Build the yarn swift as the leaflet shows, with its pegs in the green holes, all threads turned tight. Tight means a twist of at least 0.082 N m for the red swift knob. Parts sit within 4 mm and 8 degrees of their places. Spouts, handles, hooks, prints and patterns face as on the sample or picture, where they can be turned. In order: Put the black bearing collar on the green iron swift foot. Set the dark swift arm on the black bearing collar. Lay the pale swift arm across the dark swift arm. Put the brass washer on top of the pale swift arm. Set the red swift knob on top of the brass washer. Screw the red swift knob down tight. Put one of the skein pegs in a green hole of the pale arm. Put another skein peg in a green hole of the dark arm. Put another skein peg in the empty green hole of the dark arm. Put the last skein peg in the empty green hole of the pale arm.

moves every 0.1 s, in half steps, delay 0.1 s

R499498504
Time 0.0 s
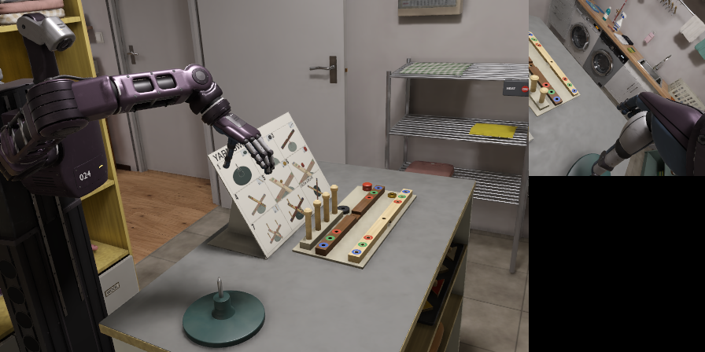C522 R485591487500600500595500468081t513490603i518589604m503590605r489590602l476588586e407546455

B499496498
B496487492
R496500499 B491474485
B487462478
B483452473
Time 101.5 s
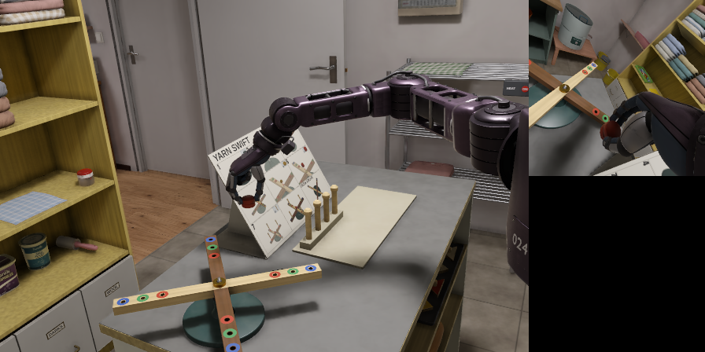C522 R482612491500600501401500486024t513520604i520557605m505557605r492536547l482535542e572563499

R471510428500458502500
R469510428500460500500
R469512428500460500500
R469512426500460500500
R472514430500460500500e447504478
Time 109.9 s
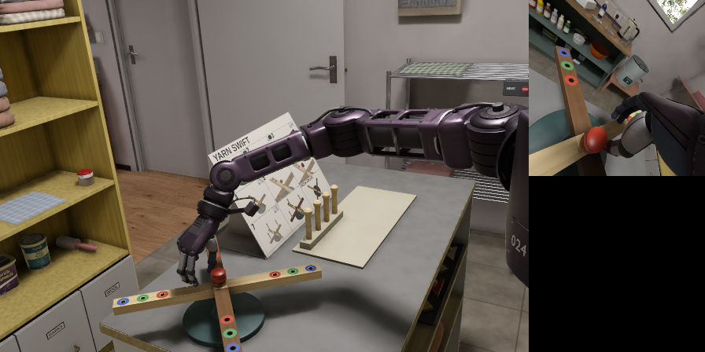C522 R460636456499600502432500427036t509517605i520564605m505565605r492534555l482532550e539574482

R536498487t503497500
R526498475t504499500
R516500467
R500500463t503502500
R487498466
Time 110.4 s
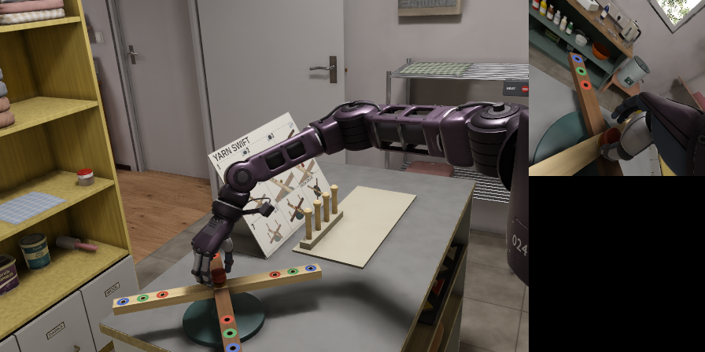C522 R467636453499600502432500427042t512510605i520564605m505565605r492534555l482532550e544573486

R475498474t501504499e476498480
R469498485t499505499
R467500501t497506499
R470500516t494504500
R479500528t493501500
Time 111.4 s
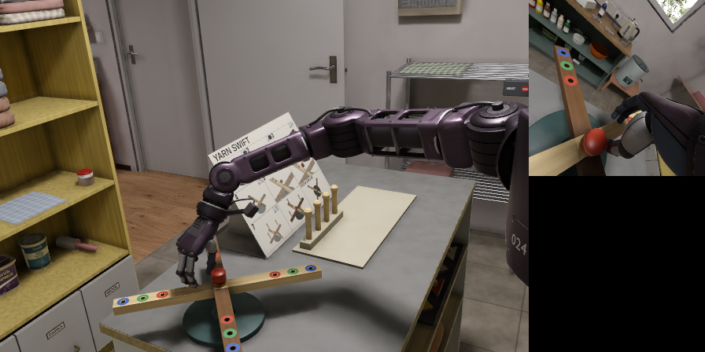C522 R460636455499600502432500427034t509518604i520564605m505565605r492534555l482532550e538574482

R536500502498500500500t503497500
R533500501497500497500t504499500
R520498502t503501500
Rt501502500
hold
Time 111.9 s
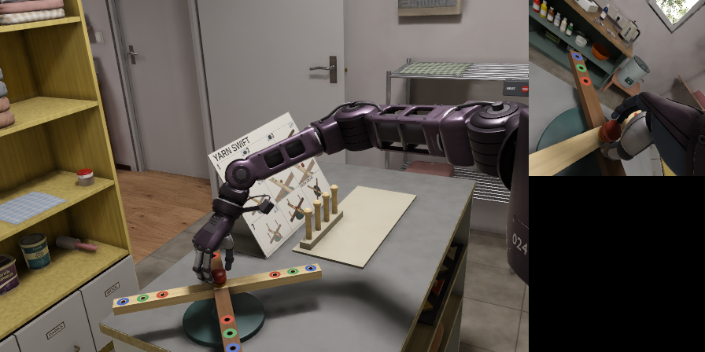C522 R467636457500600500432500427040t512512604i520564605m505565605r492534555l482532550e544573487

hold
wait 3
R498498489
R496498481
R498498471
R503498468
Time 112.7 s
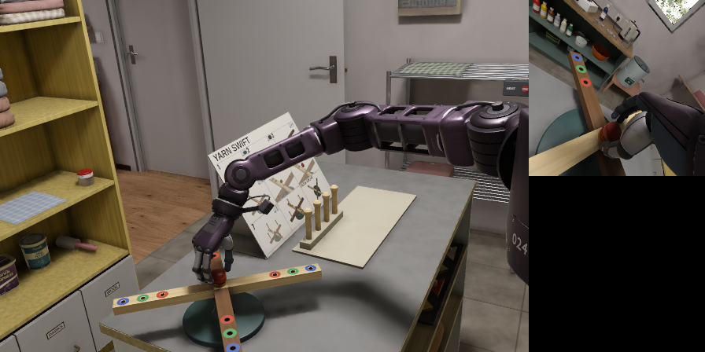C522 R467636456500600500432500427039t512514604i520564605m505565605r492534555l482532550e544573486

R500498465
R491498467t501504500
R477498472t500505500
R469500481t499506500
R468500497t497506499
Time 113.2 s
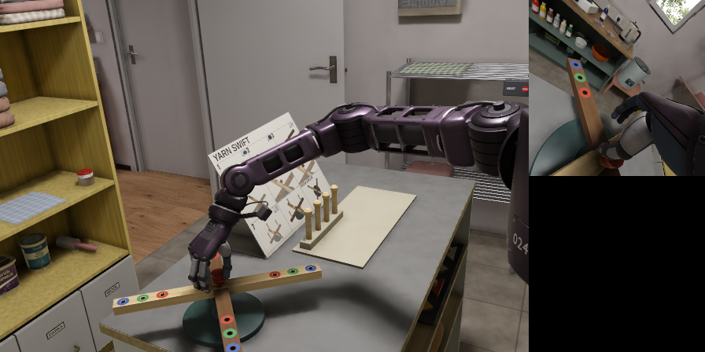C522 R466636449500600500432500427041t515511605i520564605m505565605r492534555l482532550e541573484

R471500510t495504499e476502480
R477500521t494501499
R485500530
R499500533t496496500
R510500531t497494501
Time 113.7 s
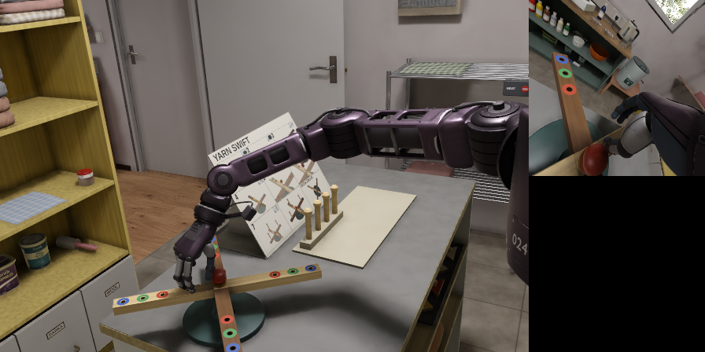C522 R459636451500600500432500427032t512520603i520564605m505565605r492534555l482532550e536574480

R523500524t499493501
R531500515t501493501
R534498503t502495501
R533498491t503496501
R527498479t503499500
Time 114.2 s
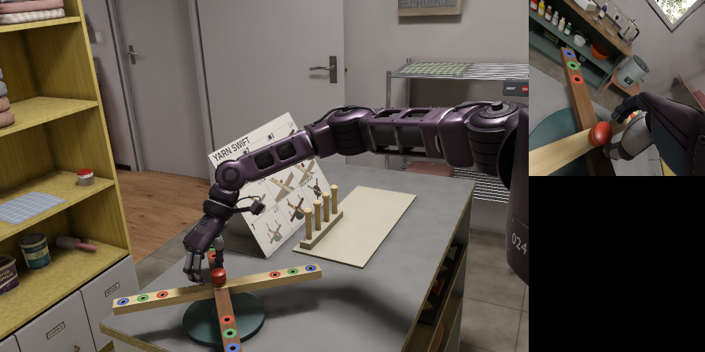C522 R463636457500600500432500427040t509512604i520564605m505565605r492534555l482532550e541574484

R521498472t503501500
R509498467t503503500
R497498467t502504500
R484498470t501505500
R475498476
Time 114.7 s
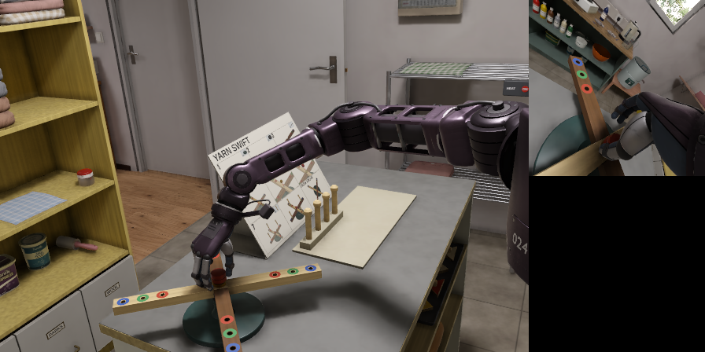C522 R467636451500600500432500427042t514510605i520564605m505565605r492534555l482532550e543573485

R470500487t498506499
R469500499t496505499
R472500514t495503499
R478500526t495500500
R491500531t495497500
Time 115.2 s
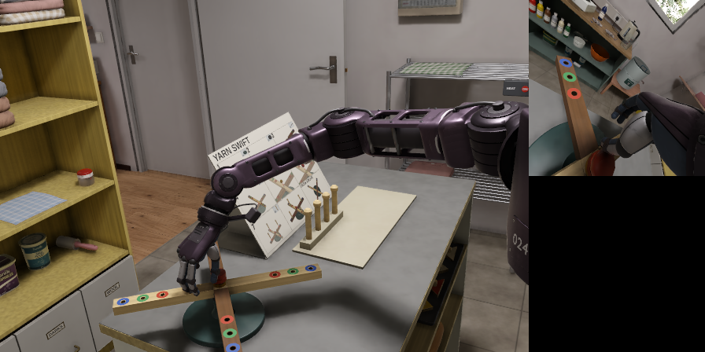C522 R460636448500600500432500427033t516519604i520564605m505565605r492534555l482532550e537575481

R503500533t496494501
R516500530t497493501
R525500524t499492501e520490519
R532498511t501494501
R535498500t503497500
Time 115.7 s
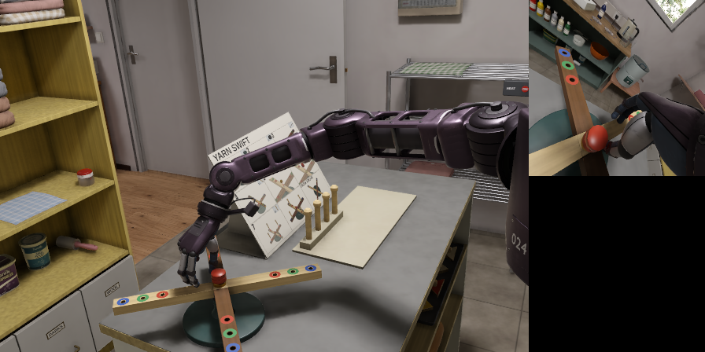C522 R461636456500600500432500427037t509515604i520564605m505565605r492534555l482532550e538575482

R532498487t503500500
R527498479t504501500
R525498481t503502500
R521498488t503503500
R508500508t501503500
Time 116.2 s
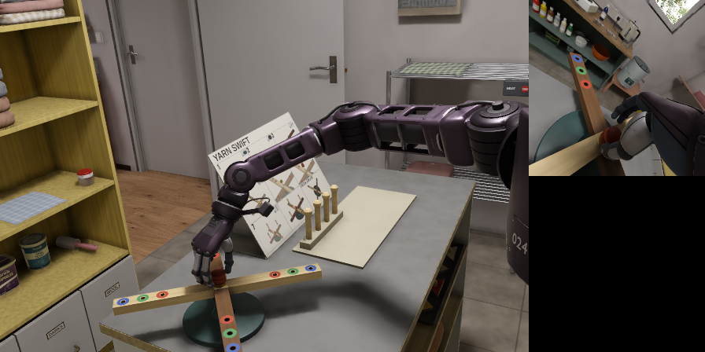C522 R468636454500600500432500427041t513512605i520564605m505565605r492534555l482532550e544573486

R495500521t500501500
R490500518
Rt499500500
R500498500
hold
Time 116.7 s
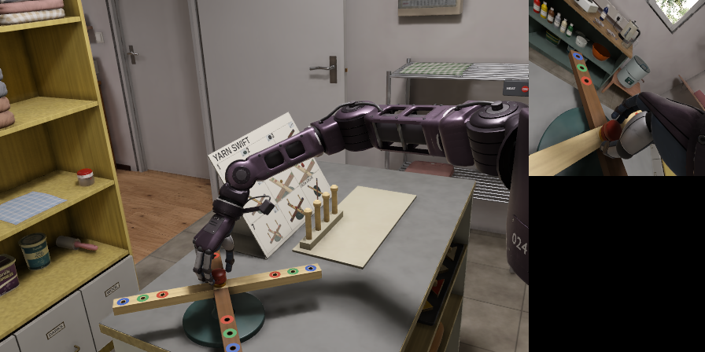C522 R467637457500600500432500427038t513514605i520564605m505565605r492534555l482532550e544573486

hold
hold
hold
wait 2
R498498489
R496498481
